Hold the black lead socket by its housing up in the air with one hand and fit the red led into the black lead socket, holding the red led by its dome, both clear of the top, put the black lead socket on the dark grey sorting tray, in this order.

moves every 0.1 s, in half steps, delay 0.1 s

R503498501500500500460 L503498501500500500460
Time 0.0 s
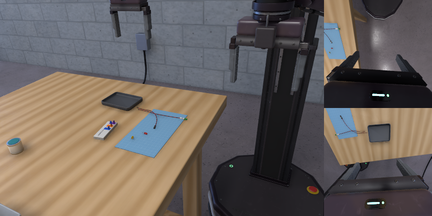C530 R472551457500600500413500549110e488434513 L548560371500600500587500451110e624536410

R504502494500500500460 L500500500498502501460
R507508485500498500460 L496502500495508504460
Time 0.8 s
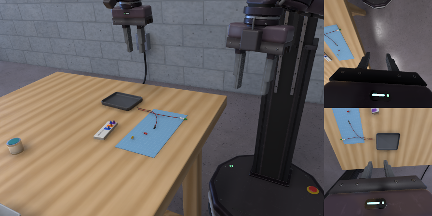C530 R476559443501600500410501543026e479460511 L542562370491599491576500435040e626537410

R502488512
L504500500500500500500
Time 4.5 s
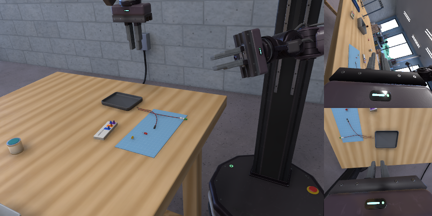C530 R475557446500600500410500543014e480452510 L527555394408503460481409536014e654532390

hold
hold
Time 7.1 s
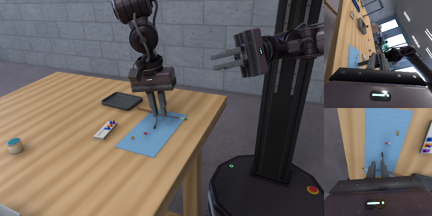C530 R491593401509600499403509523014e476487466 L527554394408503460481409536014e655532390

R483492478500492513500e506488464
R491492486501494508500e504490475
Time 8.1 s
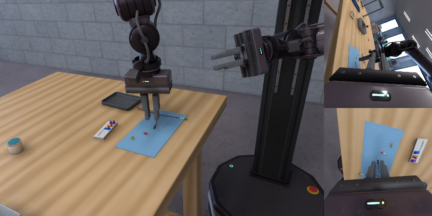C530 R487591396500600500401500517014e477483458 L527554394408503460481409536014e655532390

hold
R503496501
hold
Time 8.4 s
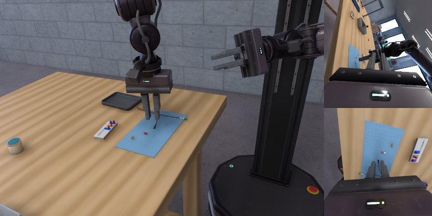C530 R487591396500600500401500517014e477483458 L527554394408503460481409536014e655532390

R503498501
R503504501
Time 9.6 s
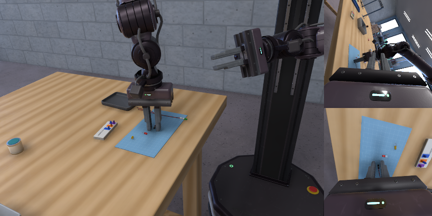C530 R487600396500600500401500517014e479488456 L527554394408503460481409536014e655532390

R503498501498500501486
hold
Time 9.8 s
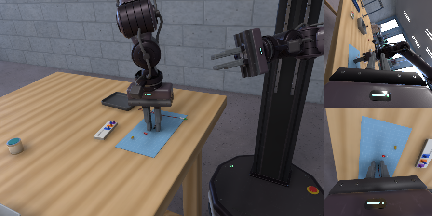C530 R488600396500600500401500517014e479488456 L527554394408503460481409536014e655532390

hold
hold
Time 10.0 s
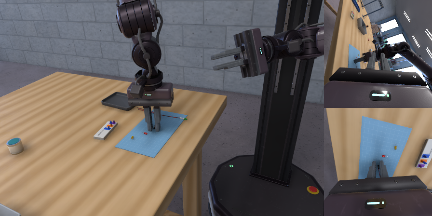C530 R488600396500600499401500517005e479488457 L527554394408503460481409536014e655532390

hold
hold
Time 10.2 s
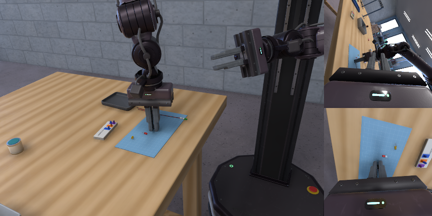C530 R488600396500600499401500517004e479488457 L527554394408503460481409536014e655532390

R503492501500498500500
R504482500
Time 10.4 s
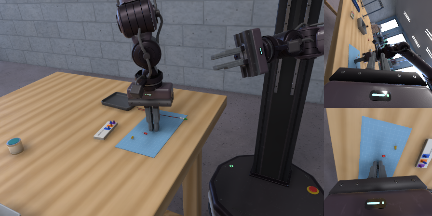C530 R488600396500600500401500517004e479488457 L527554394408503460481409536014e655532390

R508468497498496501500
R512458498496492500500
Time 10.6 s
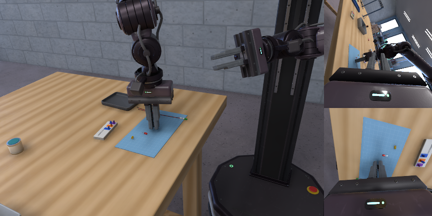C530 R488598396500600499401500516004e478487457 L527554394408503460481409536014e655532390

R516454496493490498500
R518454496491490499500
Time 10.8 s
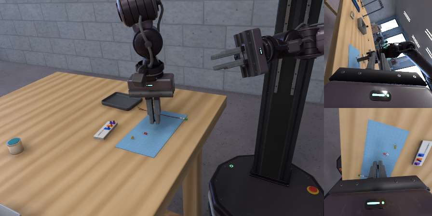C530 R489594395500600498401501513004e477485459 L527554394408503460482409536014e655532390

R521454494489486498500e489472521
R525454493488482496500e491476521
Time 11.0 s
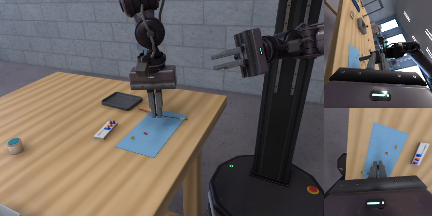C530 R491588395501600493400502508004e476483462 L527554394408503460482409536014e655532390

R527456492489482498500e492484524
R529458491487482499500e493486522
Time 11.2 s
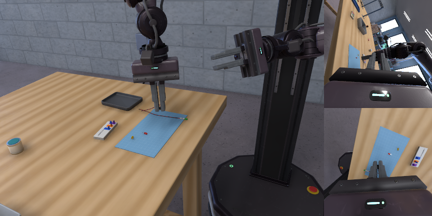C530 R494583394503599489400503500004e475480465 L527554394408503460481409536014e655532390

R529462491489484498500
R527468492490486497500
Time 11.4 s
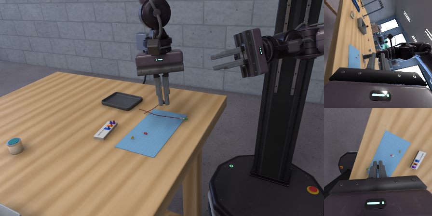C530 R496580393504599485400503495004e474478467 L527554394408503460482409536014e655532390

R519478495493490498500
R512488498
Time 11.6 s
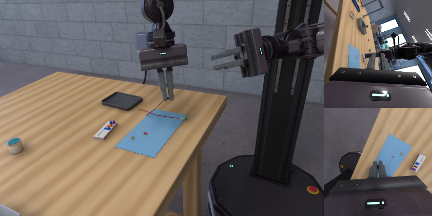C530 R499575392506598481401504488004e473477469 L527554394408503460482409536014e655532390

R506494500497498499500
hold
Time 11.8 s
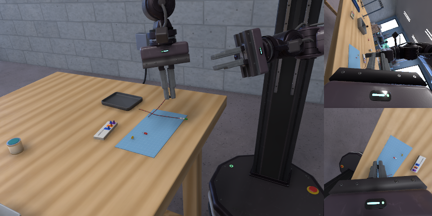C530 R500575392507598480401504487004e473477470 L527554394408503460481409536014e655532390

R503498501500500500500
hold
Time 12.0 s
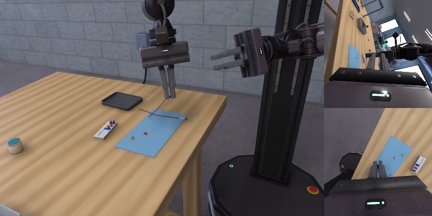C530 R500575392507598479401505487004e473477470 L527554394408503460481409536014e655532390

hold
R504488499498496501500
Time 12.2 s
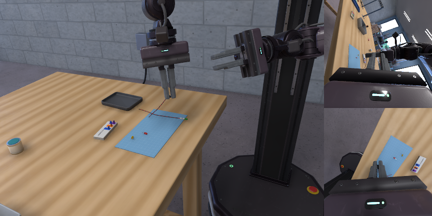C530 R500575392507598480401505487004e473477470 L527554394408503460481409536014e655532390

R508474497494492500500
R514454493489486498500 L501498502
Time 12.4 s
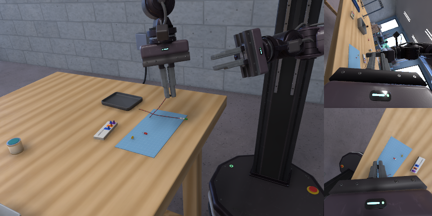C530 R500573391508597478401504485004e473476471 L527554394408503460481409536014e655532390

R519438489484478497500 L497498503
R521430488482476496500 L484498504
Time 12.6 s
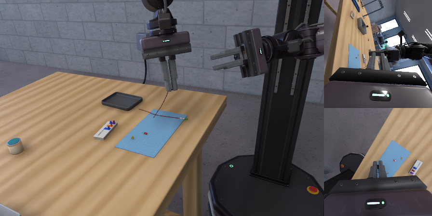C530 R501569390509596475402504480004e473475473 L527554394408503460481409536014e654532390

R521432488482476496500 L470500505
R517448489486480497500 L456500508
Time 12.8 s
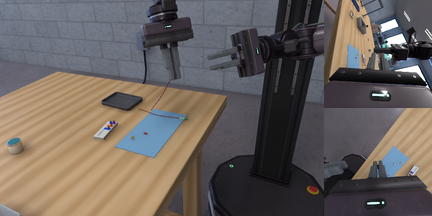C530 R504559389514594468405504469004e472473477 L524554395408503460482409536014e653533391

R512464493490488497500 L450500510
R508482497 L451500505
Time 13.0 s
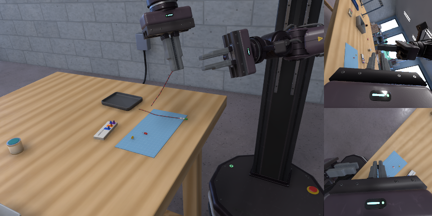C530 R505554388517592465408503462004e472471480 L518555396408503460482409536014e648534392

L457500499
L467500493
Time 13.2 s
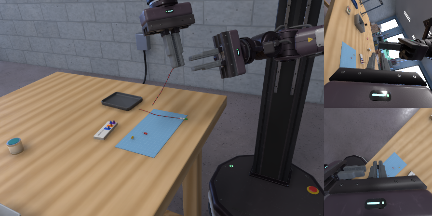C530 R506553387518591464408503461004e472471481 L513555396408503460482409536014e643535394

L476500492
L487498494
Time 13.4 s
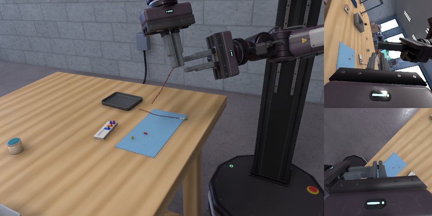C530 R506553387518591464408503461004e472471481 L509555395408503460482409536014e640535395

L495498498
hold
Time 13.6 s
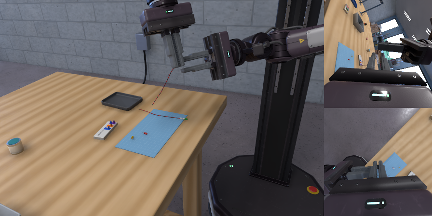C530 R506553387518592464408503461004e472471481 L507555394408503460482409536014e638535395

hold
hold
L499498498
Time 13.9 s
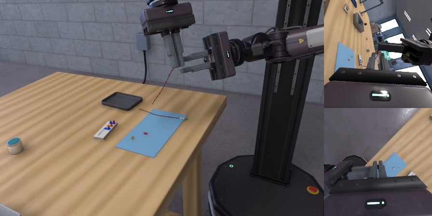C530 R506553387518592464408503461004e472471481 L507555394408503460482409536014e638535395

L496498495500502500500
L493498492
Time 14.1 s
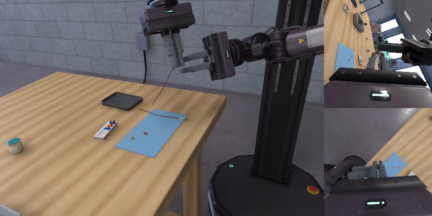C530 R506553387518592464408503461004e472471481 L507555394408503461482409536014e638535395

L492500490500502500500
L489498493
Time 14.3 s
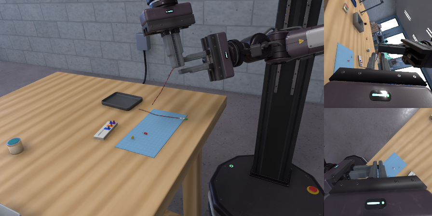C530 R506553387518592464408503461004e472471481 L505555393408503461482409536014e637534394

L490498495
L494498496
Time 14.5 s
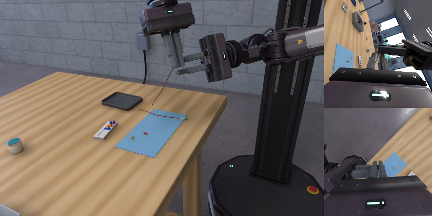C530 R506553387518592464408503461004e472471481 L504555392408503462482409536014e636534394

L497498499
L500498500
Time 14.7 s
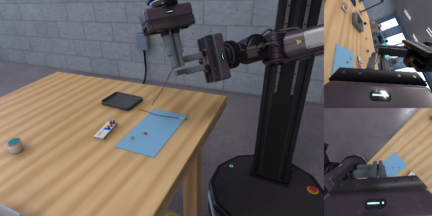C530 R506553387518592464408503461004e472471481 L503555392408503462482409536014e636534394

hold
L503498501500500500486
hold
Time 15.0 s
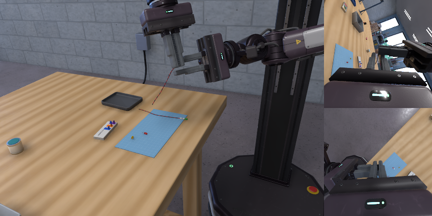C530 R506553387518592464408503461004e472471481 L503555391408503462482409536014e635534394

hold
hold
hold
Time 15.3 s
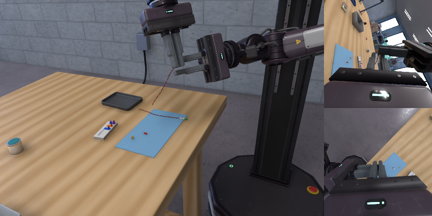C530 R506553387518592464408503461004e472471481 L503555392408503462482409536012e635534394

hold
hold
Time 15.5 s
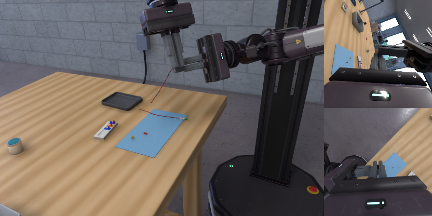C530 R506553387518592464408503461004e472471481 L503555392408503462482409536002e635534394

hold
hold
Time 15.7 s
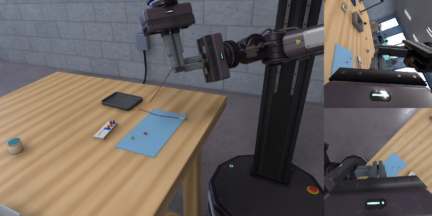C530 R506553387518592464408503461004e472471481 L503555392408503462482409536002e635534394

hold
hold
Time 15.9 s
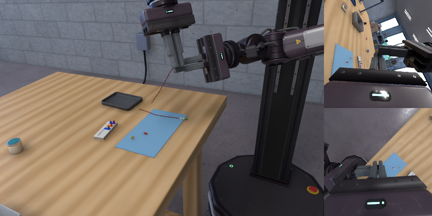C530 R506553387518592464408503461004e472471481 L503555392408503462482409536002e635534394

hold
R503498501500498500510
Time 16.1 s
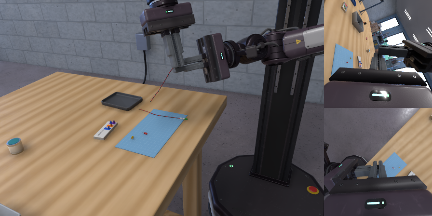C530 R506553387518592464408503461004e472471481 L503555392408503462482409536002e635534394

hold
hold
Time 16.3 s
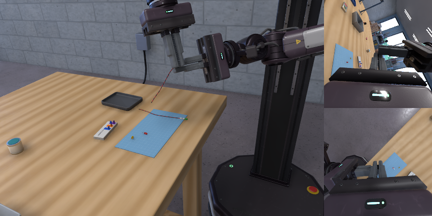C530 R506553387518592464408503461004e472471481 L503555392408503462482409536002e635534394

hold
hold
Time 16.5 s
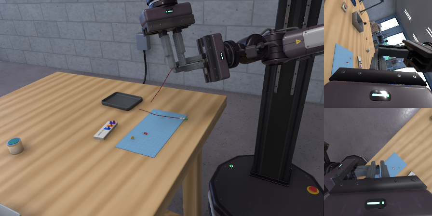C530 R506553387519592464408503460014e472471481 L503555392408503462482409536002e635534394

R503494497
R505490492
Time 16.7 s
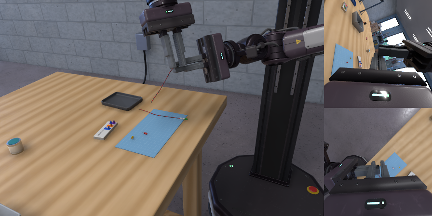C530 R506553387519592464408503460014e472471481 L503555392408503462482409536002e635534394

R508484486501500502500e499488479 L504498500
R504482482501498504500e499488475 L510498503e500496494
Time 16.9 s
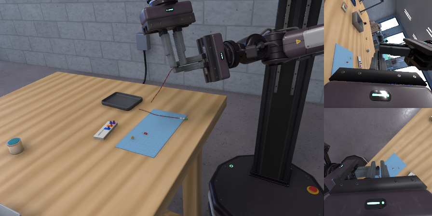C530 R506552386518592464408503460014e472471480 L503555392408503462482409536002e635534394

R489492483504488505500 L525498510
R474508488507480508500 L537498518
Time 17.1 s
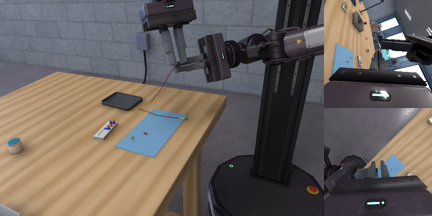C530 R506550384518592465409502459014e472469478 L504555392408503462482409536002e636534393

R461524493509474512500 L543500523
R454538498511470513500 L539498520499500503500
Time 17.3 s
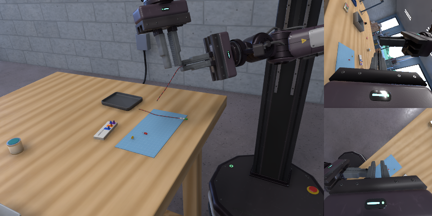C530 R502552382517594470413500451014e472469474 L508555394408504462482409536002e639534393

R456546501512468515500 L526498514
R459550505512466515500 L513498506
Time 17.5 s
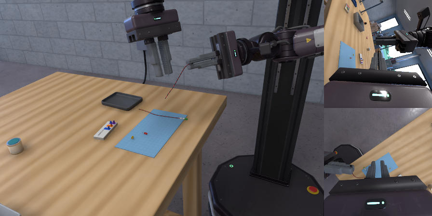C530 R496557382516596476420499440014e472469470 L512555396408503462482409536002e642534393

R465556509512468515500
R469562514512468515500
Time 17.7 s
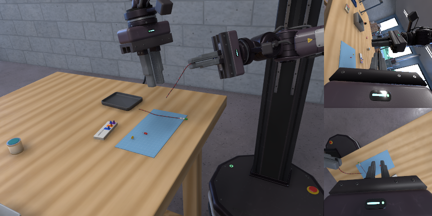C530 R493561383514597481426498432014e473470465 L513555397408502462482409536002e643534393

R475568518512468515500e512512453 L503498503
R479572518512468515500
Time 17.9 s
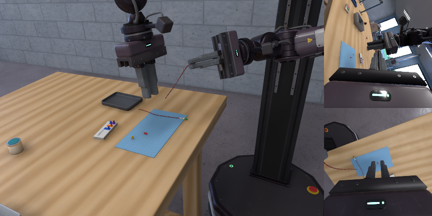C530 R489569384511599487436497424014e474472461 L513555396408503462482409536002e643534393

R484574521512468515500
R489576523509472514500
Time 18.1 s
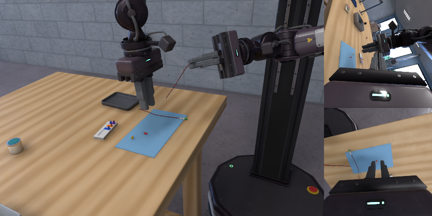C530 R485579386506600495449498414014e476473456 L513555397408503462482409536002e643534393

R492568520506480511500
R497556514505488507500
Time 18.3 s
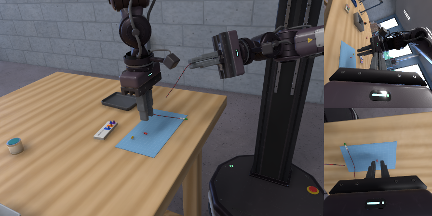C530 R484588389502600499458500409014e477477452 L513555397408503462482409536002e643534394

R500540506501494504500
R503526501
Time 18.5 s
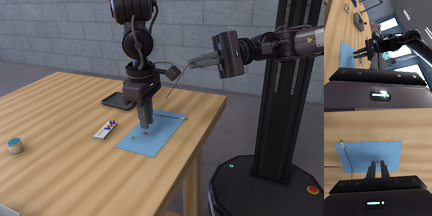C530 R484594390500600500461500408014e479480450 L513555397408503462482409536002e643534394

R503512501500500500500
R503504501
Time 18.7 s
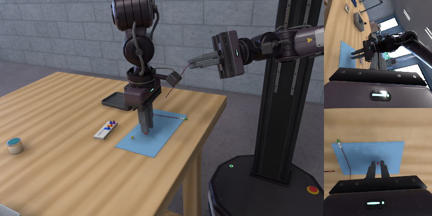C530 R484596390500600500462500408014e480481449 L513555397408502462482409536002e643534394

hold
R504498500
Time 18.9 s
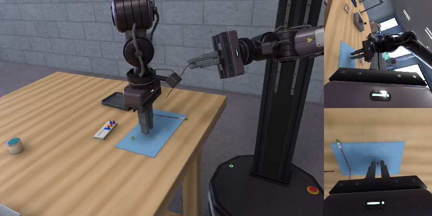C530 R484597390500600500461500408014e480482449 L513555397408502462483409536002e643534394

hold
hold
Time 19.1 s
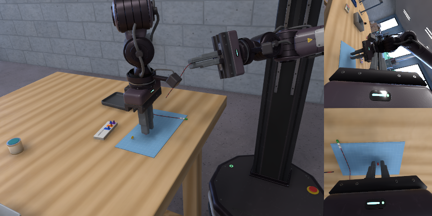C530 R484597390500600500461500408014e480482449 L513555397408502462482409536002e643534394

R503500501
R503504501
R503510501
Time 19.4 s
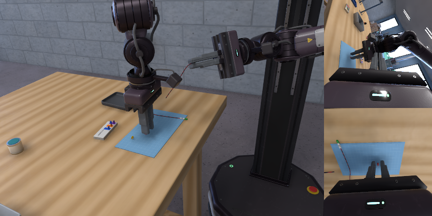C530 R484597390500600500461500408014e480482449 L513555397408502462482409536002e643534394

R503512503500502500500
R503510501
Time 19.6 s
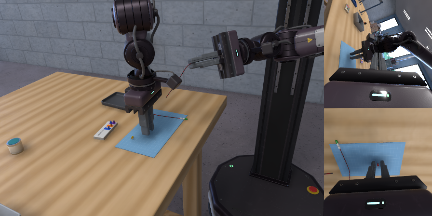C530 R484598390500600500461500408014e480483449 L513555397408502462482409536002e643534394

R502506499
R503502501
